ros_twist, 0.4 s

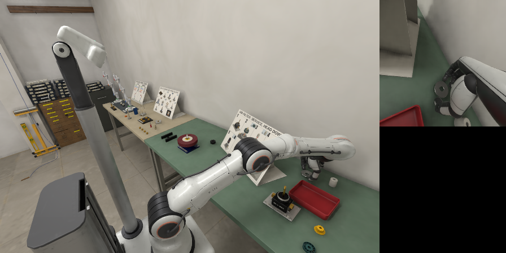R 836 -77 13, 0 0 -100, 67 74 0, 40, tips 22 24 168, 22 108 170, 9 62 105, -14 57 94, -30 55 85. Base. Camera -22 -403 715, 42 79 -44, 86 -51 -10

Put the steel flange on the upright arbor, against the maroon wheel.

twist: {linear: {x: -0.001, y: -0.001, z: -0.022}, angular: {x: 0.00, y: 0.00, z: 0.00}}
gripper: {position: 0.032}
thumb: {thumb_x: 0.002, thumb_y: 0.014, thumb_z: -0.024}
index: {index_x: 0.004, index_y: -0.014, index_z: -0.023}
middle: {middle_x: 0.000, middle_y: 0.000, middle_z: 0.000}
ring: {ring_x: 0.000, ring_y: 0.000, ring_z: 0.000}
little: {little_x: 0.000, little_y: 0.000, little_z: 0.000}
cmd_vel: {linear: {x: 0.000, y: 0.000}, angular: {z: 0.000}}
